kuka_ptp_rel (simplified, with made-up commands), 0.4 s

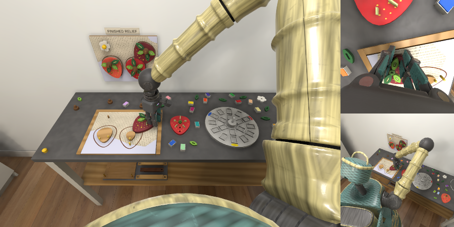R joints 133 27 31 121 113 44 24, 625 -148 41, 0 0 -100, -64 77 -1, 23. Torso joints 562. Base. Head -22 46. Camera 125 -31 611, 64 -26 -72, -37 -93 0

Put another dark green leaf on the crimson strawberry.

PTP_REL {A1 2.09, A2 1.67, A3 1.43, A4 -0.07, A5 2.79, A6 3.14, A7 -2.33}
GRIP(37.3)
